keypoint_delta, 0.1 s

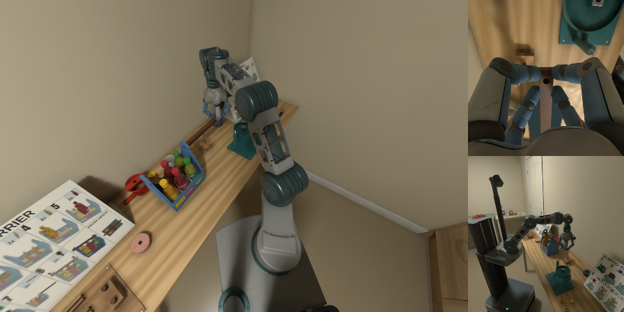R -84 506 640, 1 100 0, 22 -1 -98, 25, tips 0 -22 155, 23 0 156, 0 23 156, -22 0 156. Base. Camera 733, 0 80 60, 100 0 0

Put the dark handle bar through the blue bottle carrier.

R487500479503500486497500514t500522488i460501471m502461472r538501473 B500500500
